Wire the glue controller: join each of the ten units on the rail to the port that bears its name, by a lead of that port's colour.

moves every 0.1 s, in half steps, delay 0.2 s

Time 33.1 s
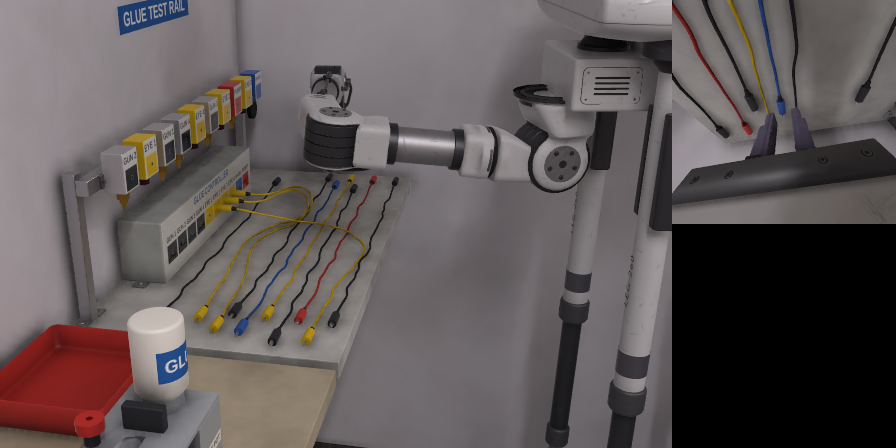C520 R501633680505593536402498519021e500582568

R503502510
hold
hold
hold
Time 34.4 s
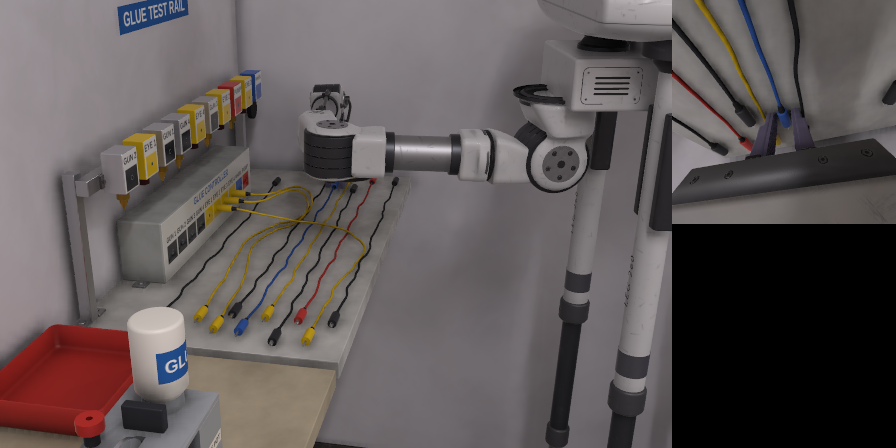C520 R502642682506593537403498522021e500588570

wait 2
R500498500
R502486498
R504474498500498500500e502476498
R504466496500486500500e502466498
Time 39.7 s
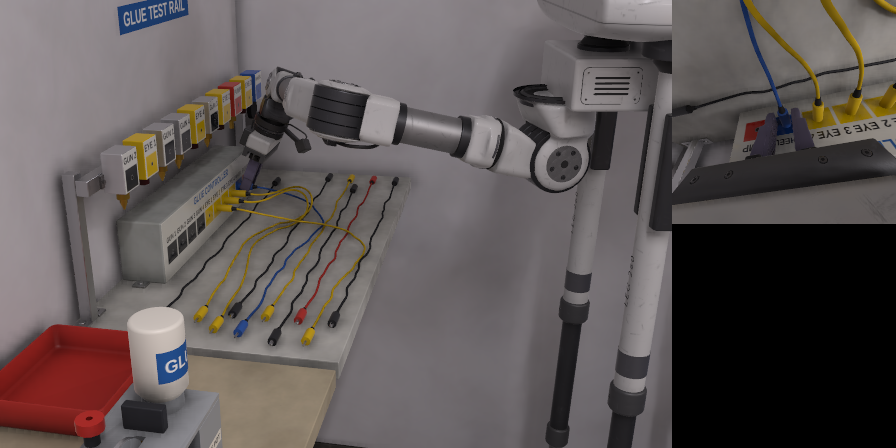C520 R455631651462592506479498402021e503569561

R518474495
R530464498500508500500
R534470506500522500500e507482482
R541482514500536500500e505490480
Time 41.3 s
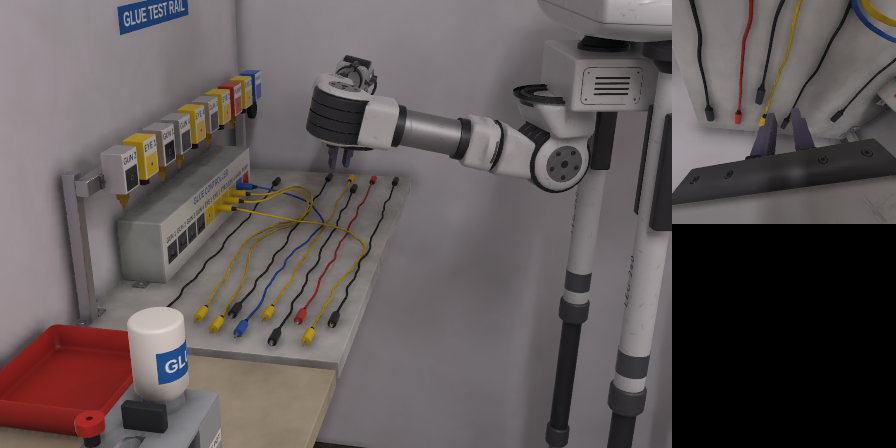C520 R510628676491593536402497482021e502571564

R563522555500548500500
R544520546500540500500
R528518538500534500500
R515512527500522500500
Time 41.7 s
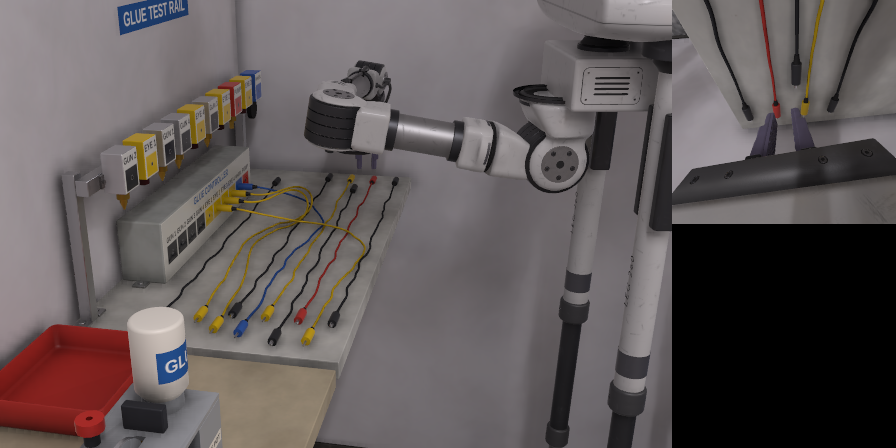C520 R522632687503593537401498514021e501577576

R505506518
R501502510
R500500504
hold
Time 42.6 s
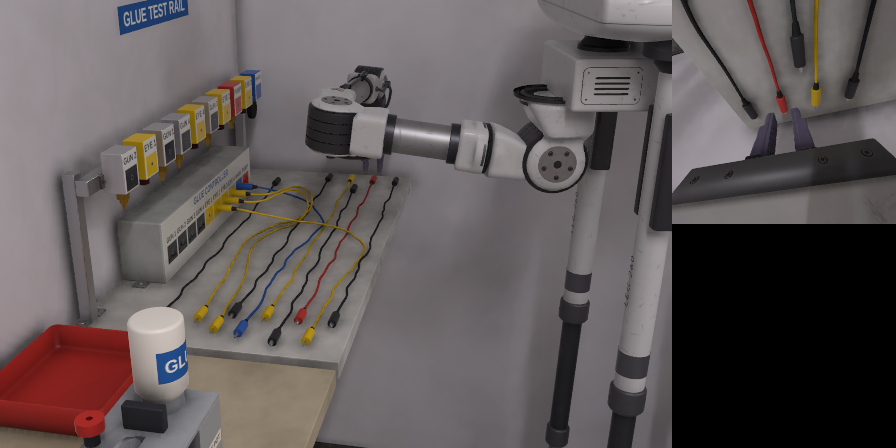C520 R523636690505593536402498521021e501581581

R500524500e498510496
R500514498500500500479e500504500
hold
hold
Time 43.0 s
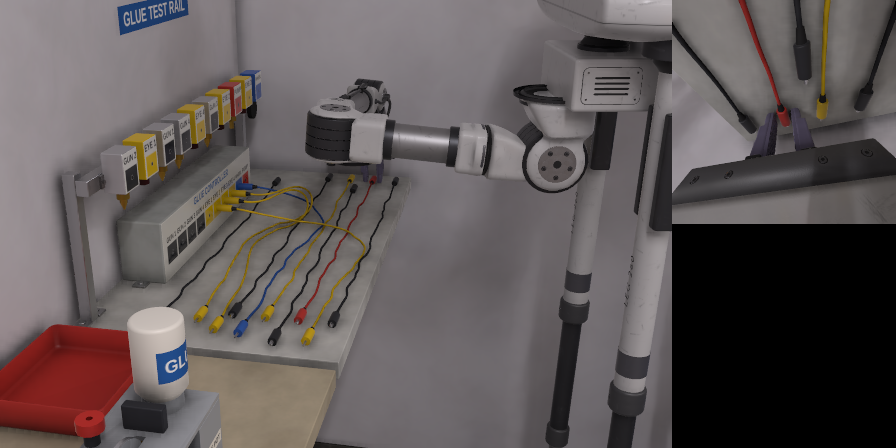C520 R523642690506593536402498522021e501583581

hold
R500498500
R502488500
R502474500500498500500
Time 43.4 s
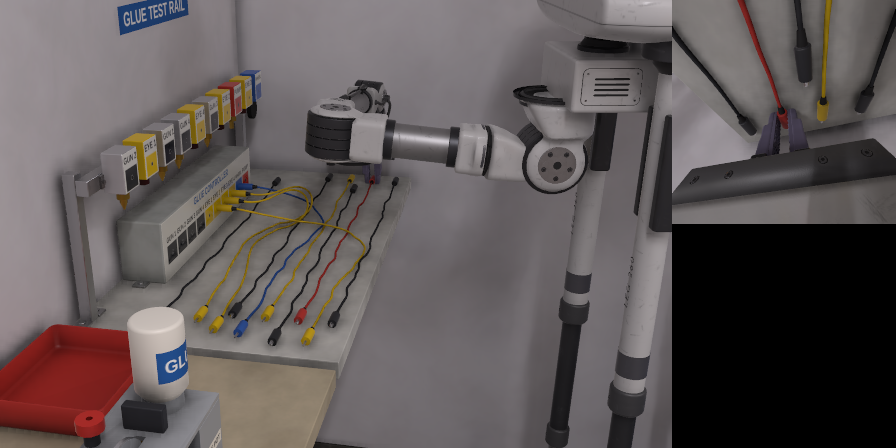C520 R523641690506593536402498522012e501583581

R496464500500486500500
R486462497500472498500
R472462491500458498500
R459462484500450500500e505456484
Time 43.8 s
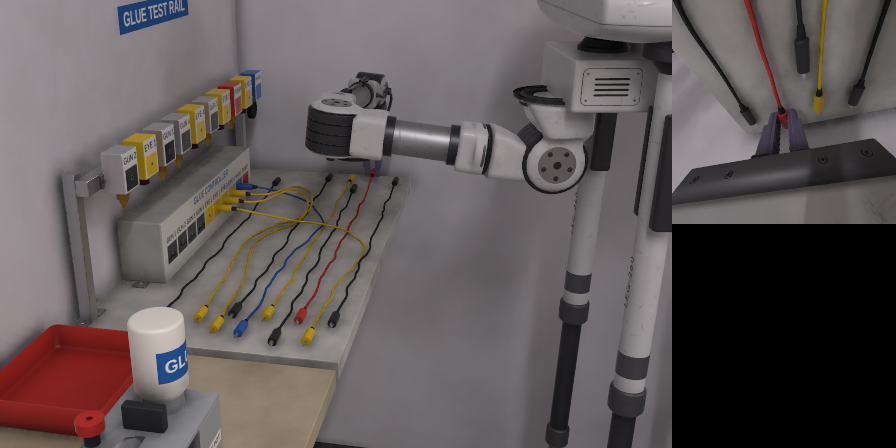C520 R522635690503593537401498512012e501579580

R445464473500444500500e505456476
R438468465498442500500e506458470
R430474456498442498500e506466466
R426476454500442500500e506470464
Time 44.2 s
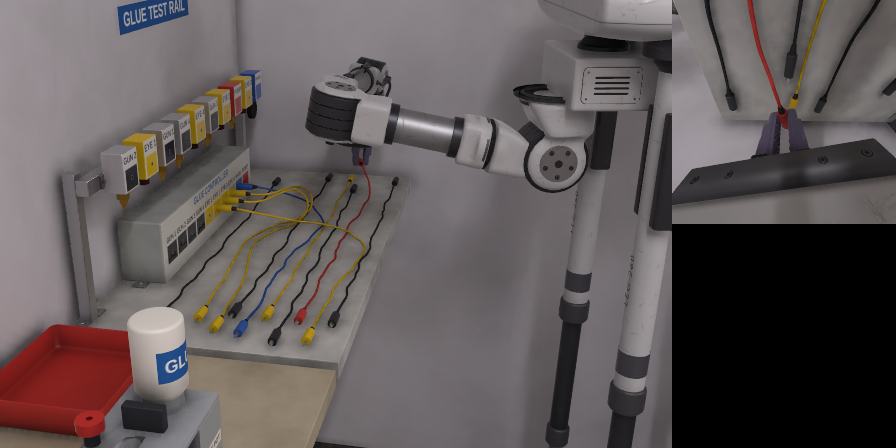C520 R511627684487593535405498470012e502571575

R425480450500442500500e506474462
R423484448498442500500e508474468
R419490446498442498500e507476472
R419496446498442500500
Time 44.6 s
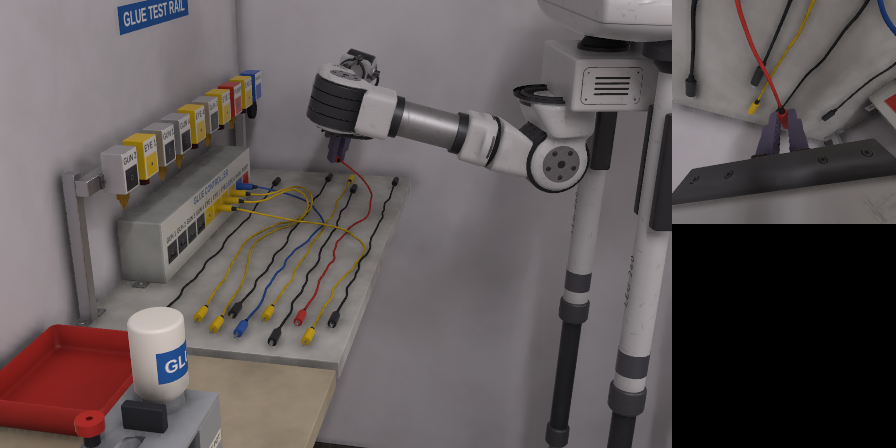C520 R495623674474593527424498435012e503566569

R417504446500442500500
R416512452500444500500
R418522460500448500500e500502500
R425532470498454500500e497506510
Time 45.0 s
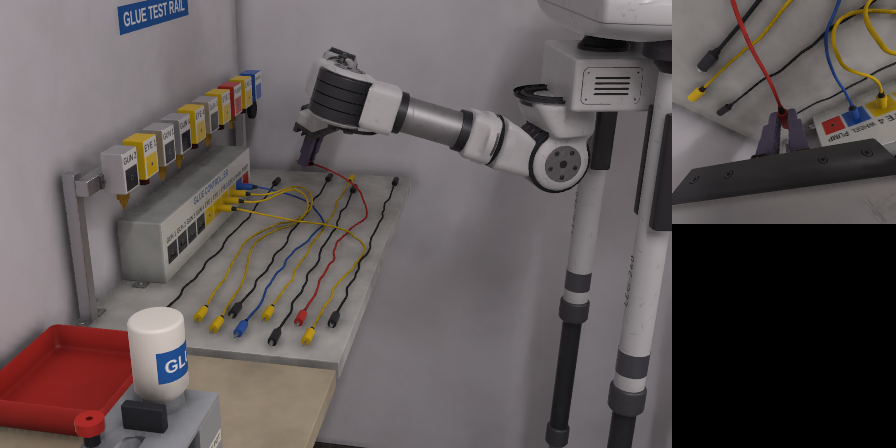C520 R481624664467593517451498413012e504564564

R439534481498462500500e495512516
R452532489500472500500e495514516
R470522498500486500500
R484508501
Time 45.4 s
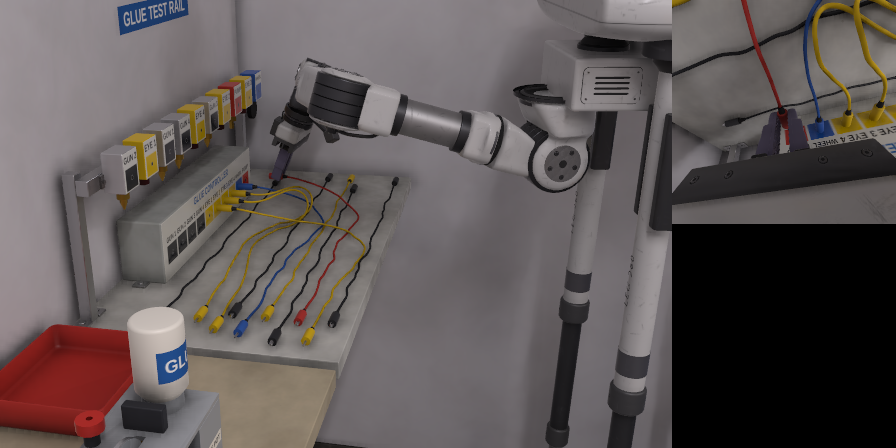C520 R467631659463593506478498402012e503566567

R494500502500500500500
hold
hold
hold
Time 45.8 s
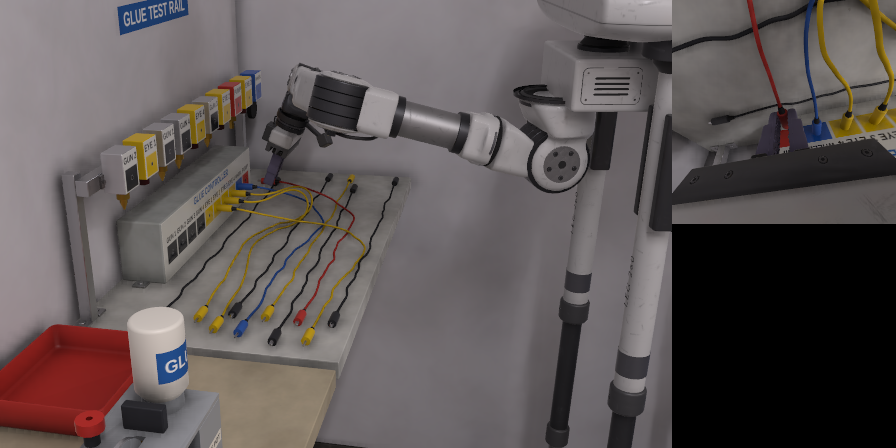C520 R466631660463593506479498402012e503567568

R484500503502500502500
R470500508
R468502508
R474500509
R476500507500500502500
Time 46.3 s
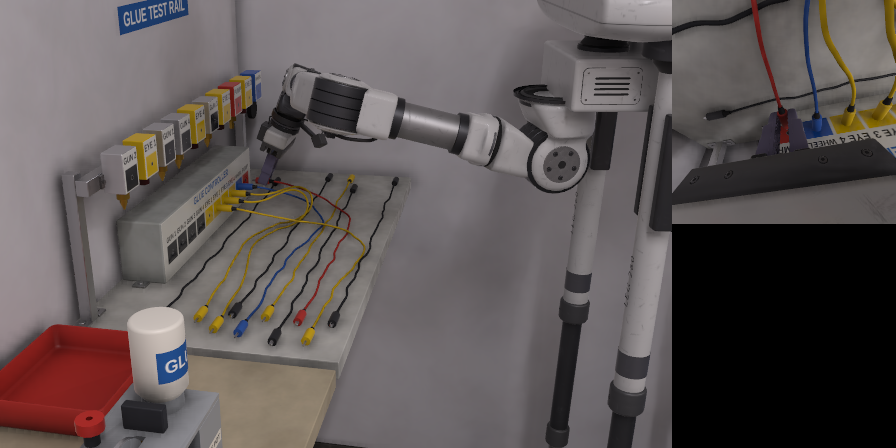C520 R461632661463593506479498402012e503568569

R474500505502500504500
R476500505502500506500
R474500505502500506500
R478500505502500506500
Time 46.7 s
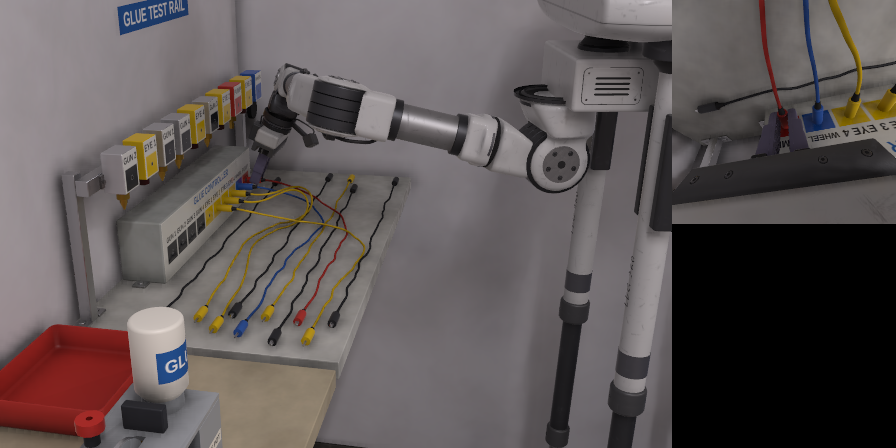C520 R458631662462592506479498402012e502569571

hold
R494500502502500502500e502490500
R500500500500500498500e502492498
R502500500
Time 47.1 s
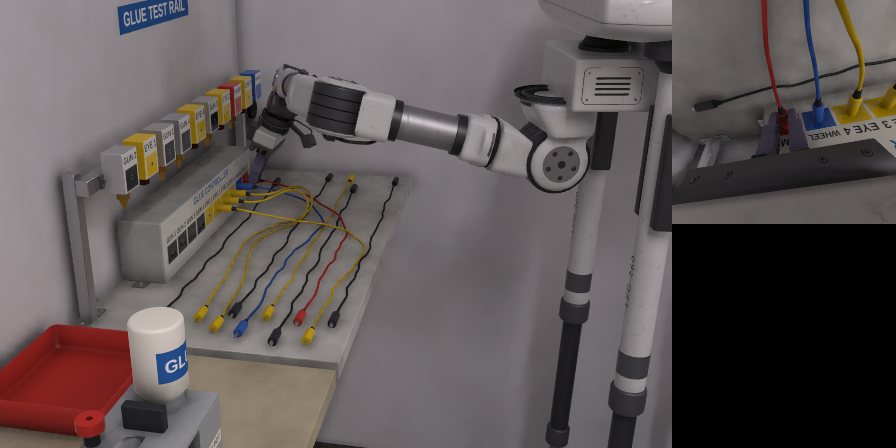C520 R457631662462592506479498402012e502569571

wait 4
R502500500
hold
hold
R504500500500500500510
R504500500500500500509
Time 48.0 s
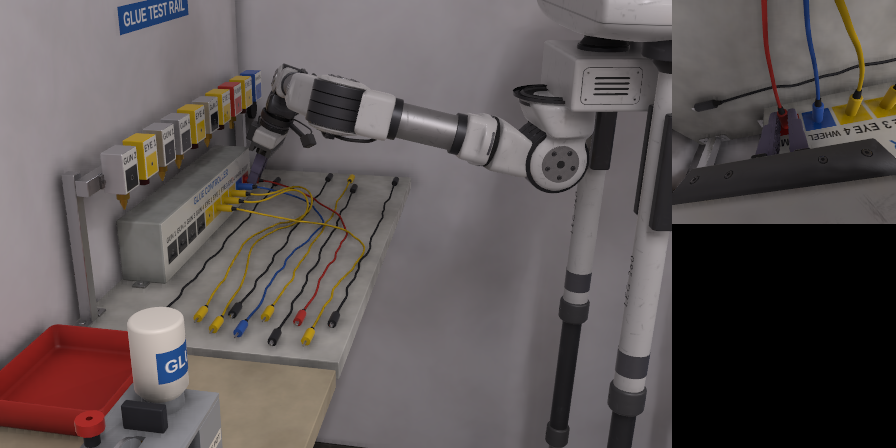C520 R457631662462592506479498402012e502569571

hold
hold
R506490498
R518472495
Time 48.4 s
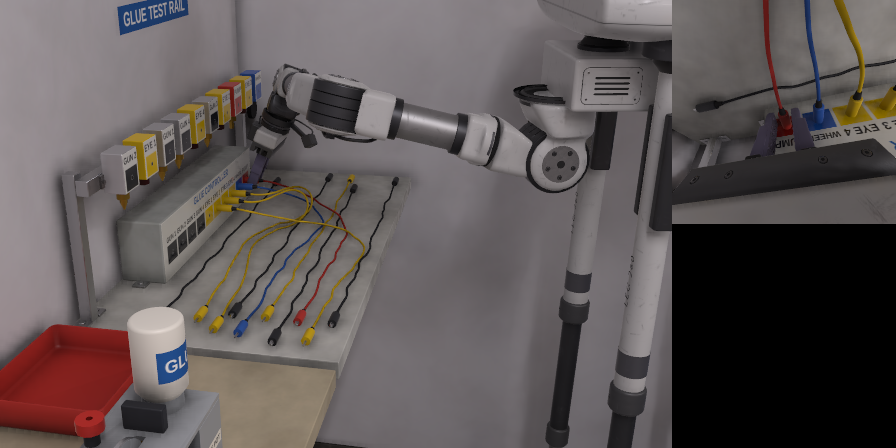C520 R457631662462592506479498402021e503569571

R525464485500492498500
R524470467500478498500
R519482439500466498500e510472464
R519486407498458500500e513472441
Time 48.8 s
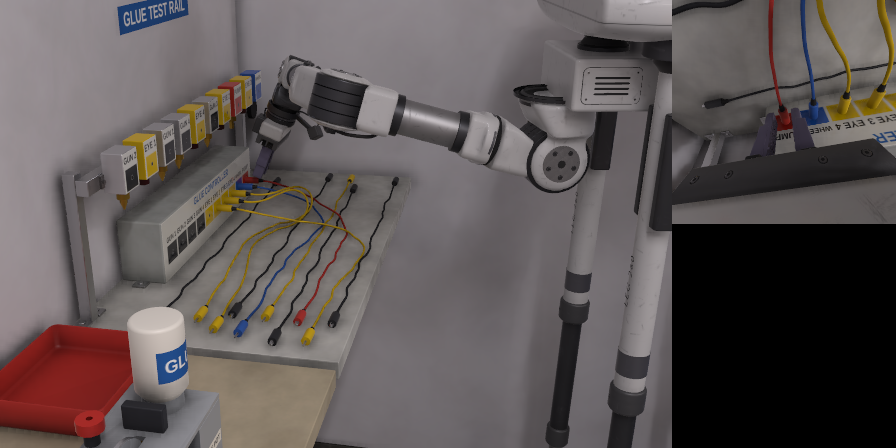C520 R462626657462592503488498401021e503565568

R518488381498454500500e508500418
R517492371500456498500e511508406
R513496368500460498500e521498403
R513496368498462498500e531486405
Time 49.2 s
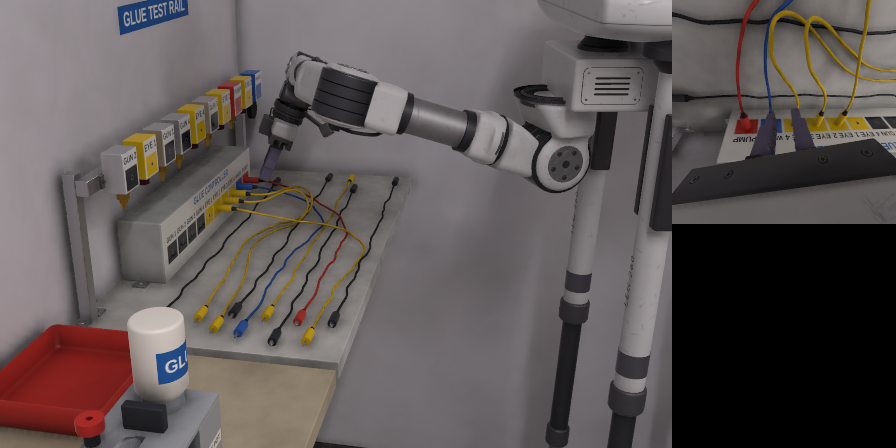C520 R465623638462592493515498401021e506563553

R513498368498464498500e537488408
R513500368500464498500e543488406
R511502368500464500500e547492408
R511504368500464500500e551496413
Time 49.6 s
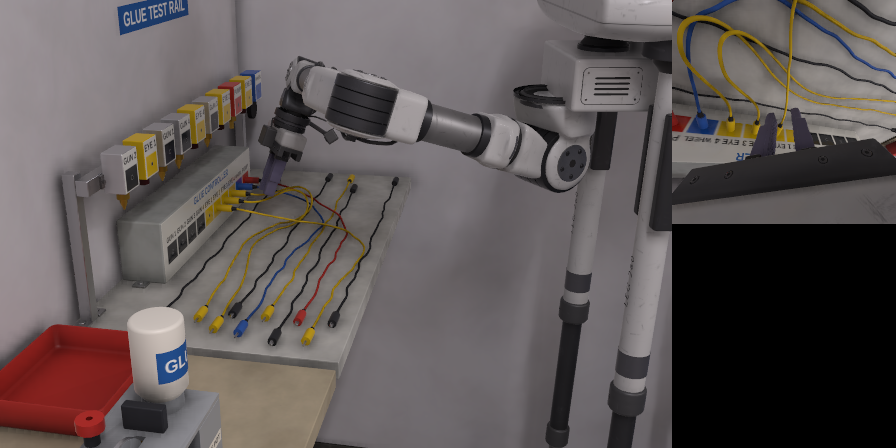C520 R468623611466593484539498408021e513561534

R511506368498466498500e557496415
R511508370498466498500e560496421
R511508370500464498500e562498427
R511510370500464500500e564502431
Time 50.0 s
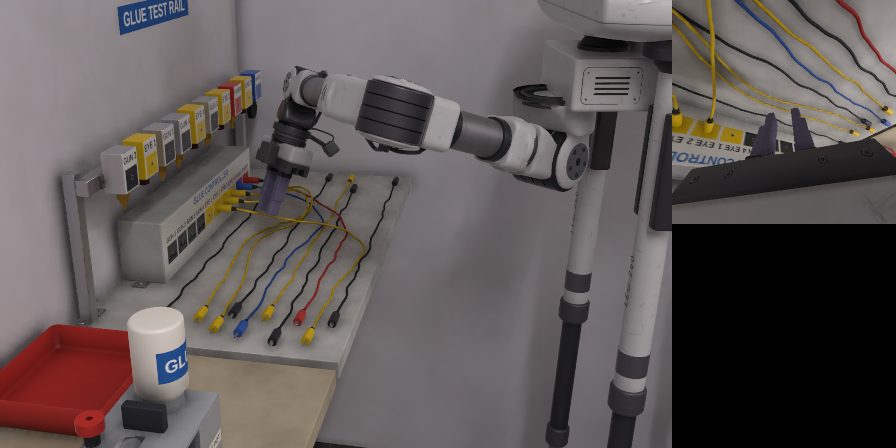C520 R471624582472593475563498422021e524560517

R509510370500464500500e565504435
R509514372500464500500e565506441
R509516372500460498500e563506449
R509518372500458498500e560506455
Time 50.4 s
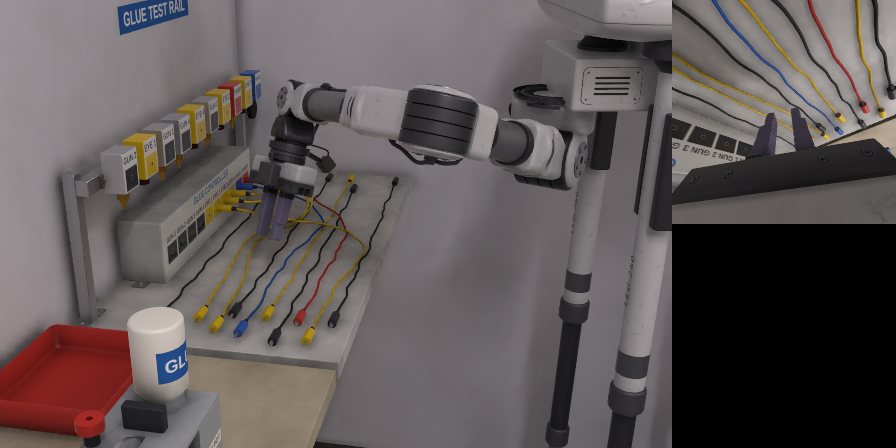C520 R473626559478593470578498438021e538561503

R506522378498458498500e552510463
R504522390498458500500e540512472
R503524412500462500500e525512481
R497520436500468500500
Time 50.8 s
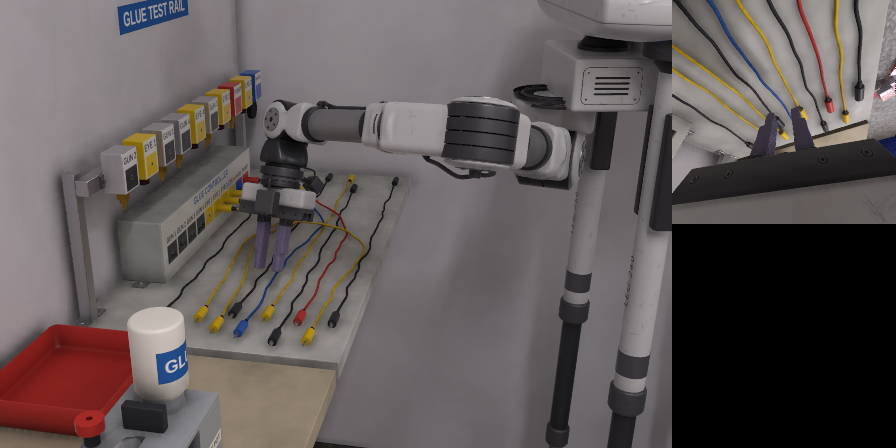C520 R475630535488593465593498463021e548563496

R496514458500478500500
R497506478
R499500490
hold
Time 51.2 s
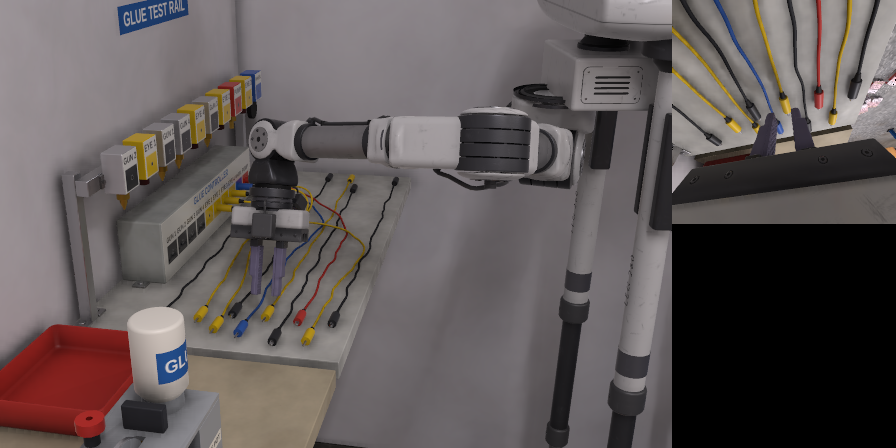C520 R475633525494593464598498479021e551565494

hold
R500500500
hold
R500502500
R504514502
R506526504
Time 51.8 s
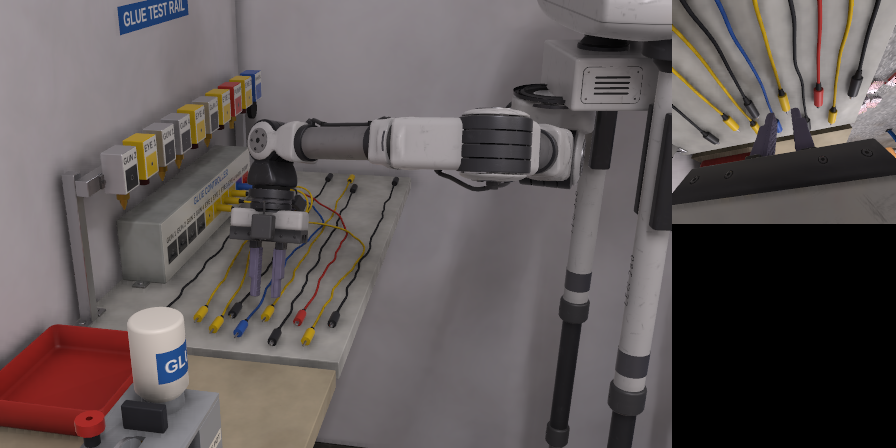C520 R475633524494593464598498478021e551565494

R506534504
R502534502
R500524500
R500514500500500500479
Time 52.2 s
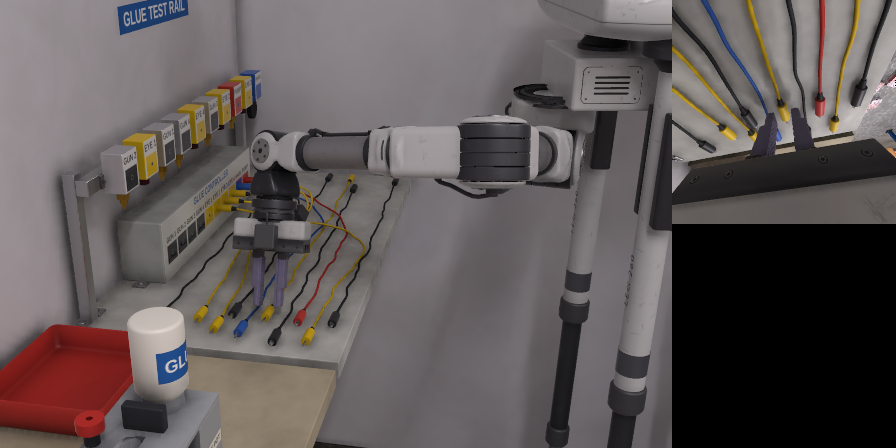C520 R476640525494593463598498478021e550568493

hold
hold
hold
R500498500
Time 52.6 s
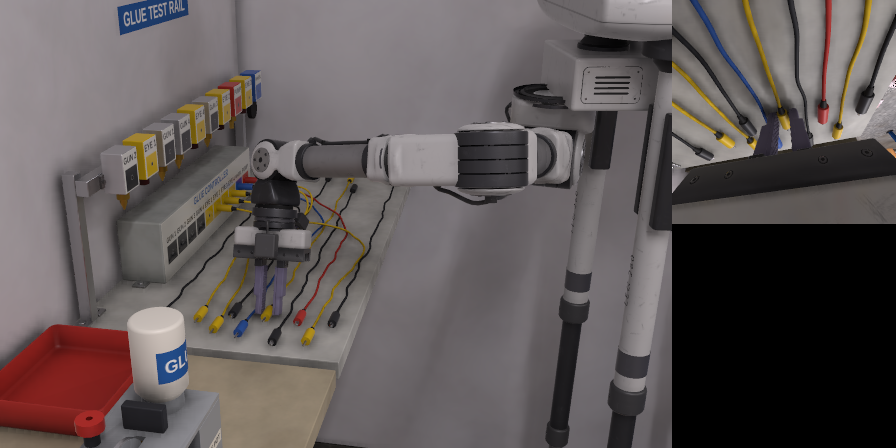C520 R476641525494593463598498478013e550569493

R502486500e504486502
R502470500500502500500
R502452502500514500500
R500440508500528500500
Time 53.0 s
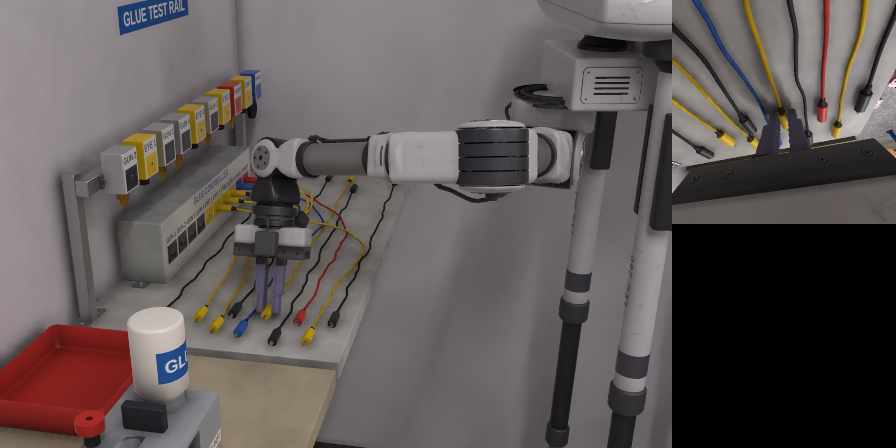C520 R476638525494593464597498478012e551567493

R494432532500542500500e516464505
R489432558500550500500
R483442587498556500500
R482456605500558502500e461518514
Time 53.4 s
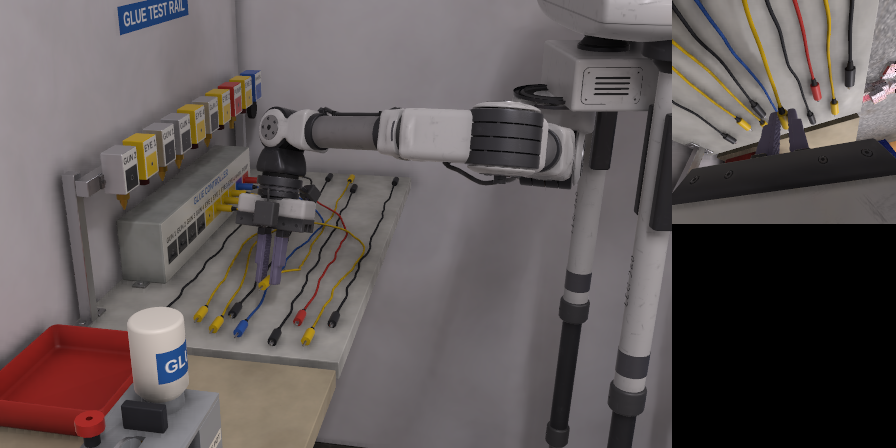C520 R475625531485593466589498454012e553561494

R480472619500558502500e445528521
R480484623500556500500e440518529
R479494627500556500500e436506541
R481504629500556500500e436510543
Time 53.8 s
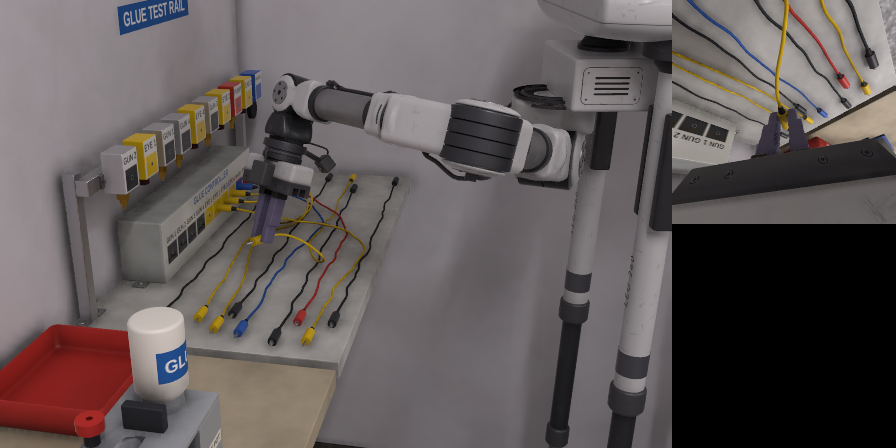C520 R471619553473593475564497423012e544563498

R481514629502558502500e435516547
R479522625502558502500e439518547
R476530619502558500500
R472536613500556500500
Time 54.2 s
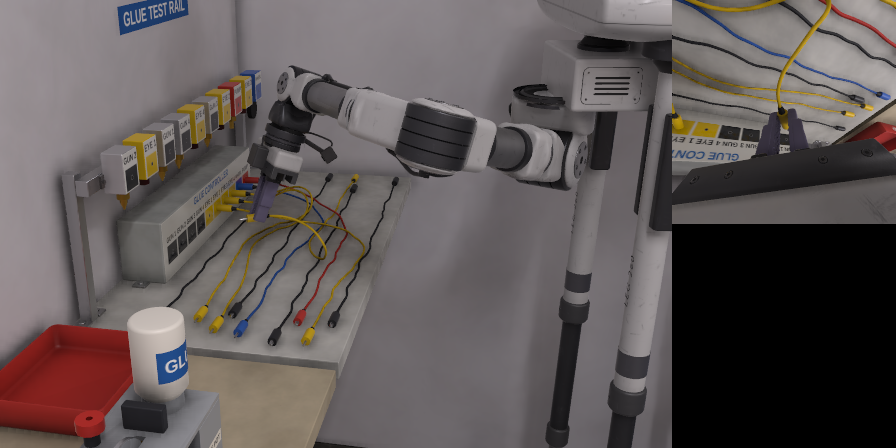C520 R466622582465593489524498403012e531566508

R467538598500552502500
R466536580500546502500e460532538
R465532556502538502500e472524529
R466524540502528500500
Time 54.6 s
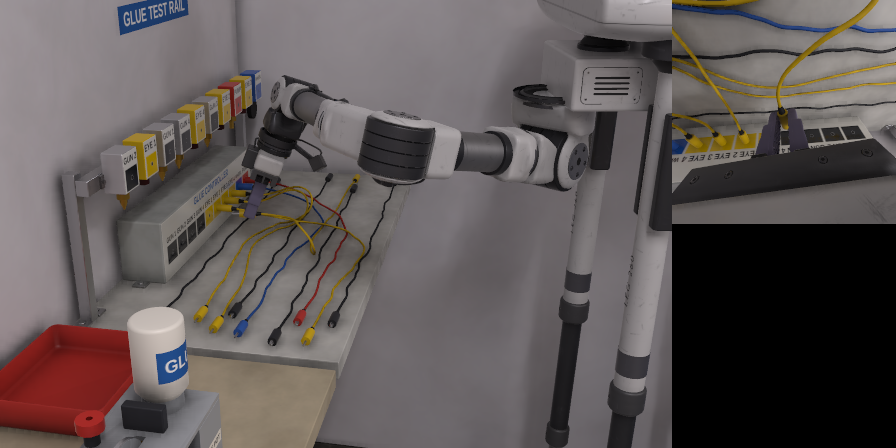C520 R459629601463593502489497401012e520573517

R475514521502516500500
R485504509
hold
R498498500
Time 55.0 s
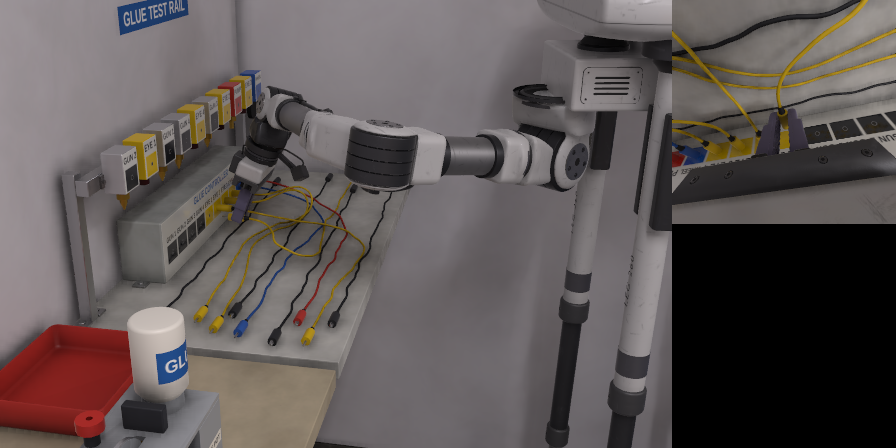C520 R455632605464593506478498402012e517575520

hold
hold
hold
R490500503498500498500
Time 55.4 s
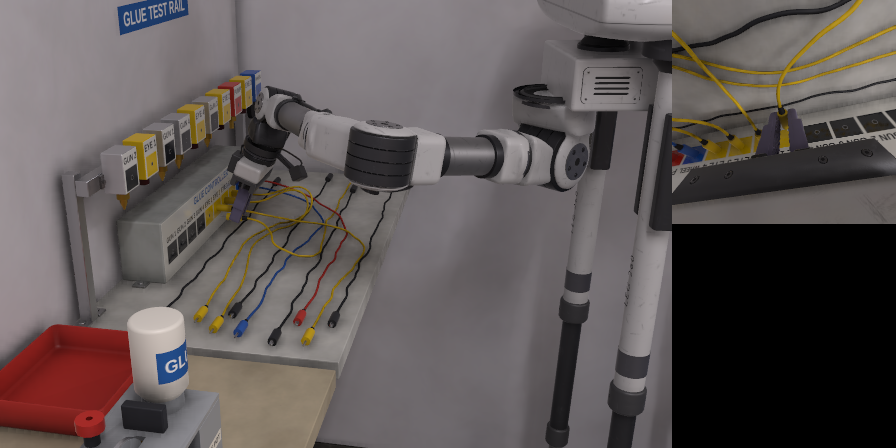C520 R454632605464593506479498402012e517575521

R478500507498500496500
R474500507
R476502505
R476500505500500502500
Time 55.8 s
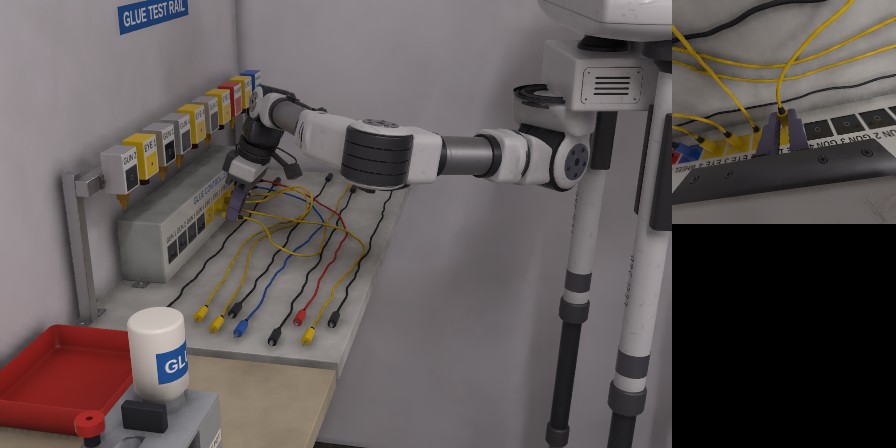C520 R450632606466594505479498402012e515576523

R474500507500500504500
R472500507500500504500
R470500506502500506500
R476500505
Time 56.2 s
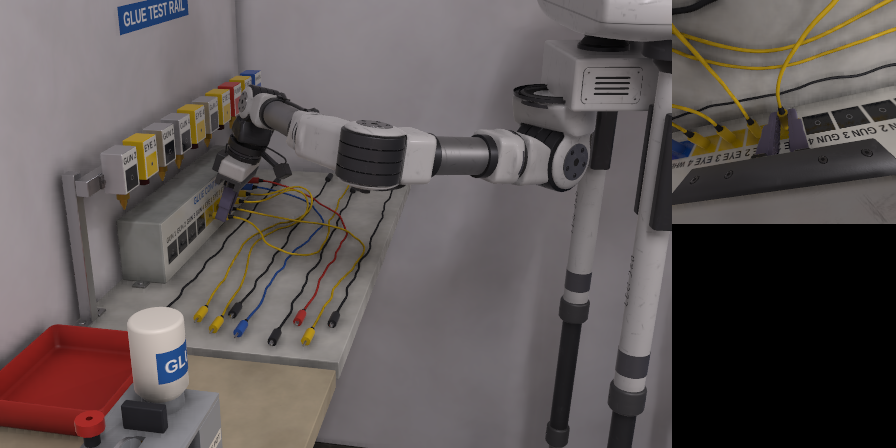C520 R447632607465594505479497402012e513577526

hold
R494500502500500502500e502490500
R502500500500500500500
R504500500500500498500
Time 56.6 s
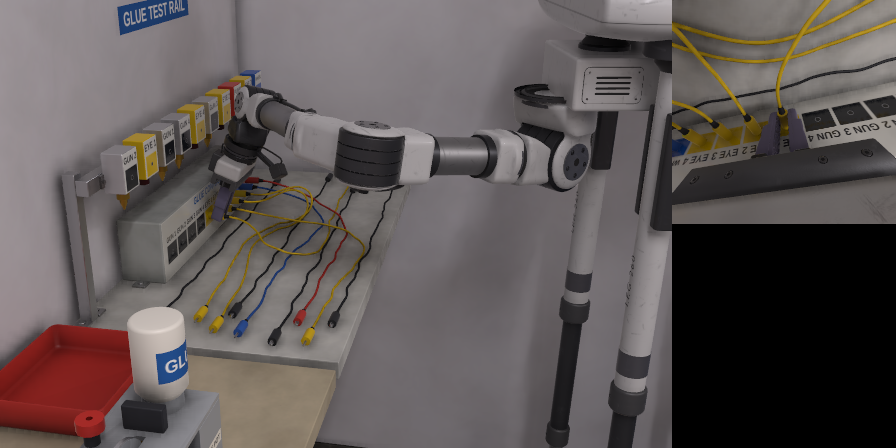C520 R446632607465593505479497402012e513577527

hold
R502500500
hold
hold
R502500500500500500510
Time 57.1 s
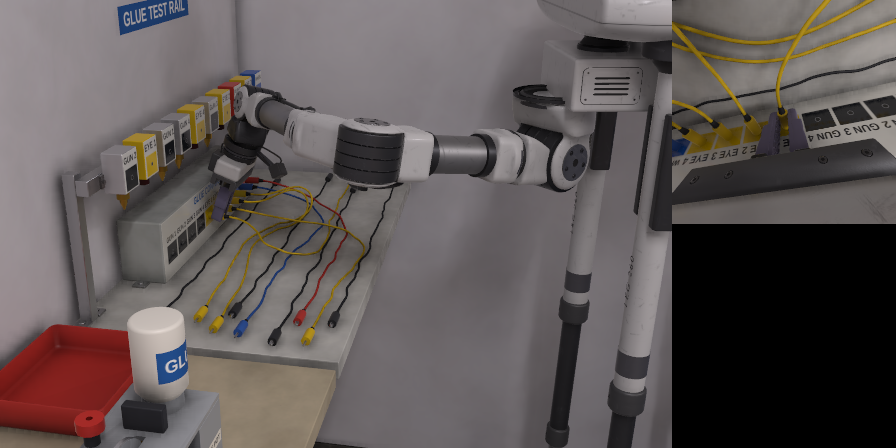C520 R446632607465594505479497402012e513576527

R502500500500500500509
hold
hold
R508490498
R518472495
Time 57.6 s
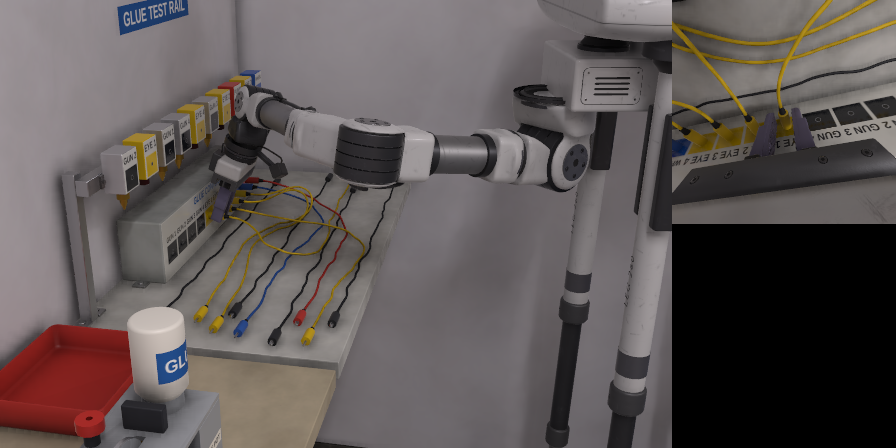C520 R446632607465594505479497402021e513576526

R537464486500492500500
R554472471500478500500
R569482450500462498500e534472458
R578488428500452498500e547466446
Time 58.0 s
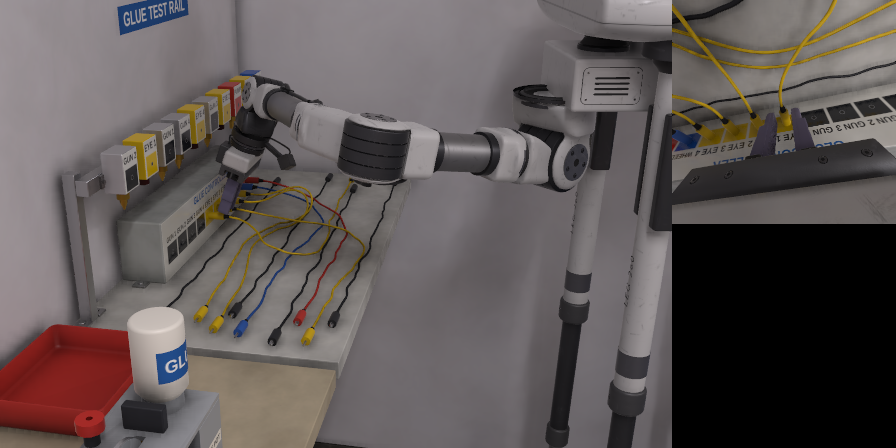C520 R453626604465594503485497401021e516573523

R581490410500446500500e555468443
R580496396500442500500e563476437
R576500388500440498500e572478434
R572502382500442498500
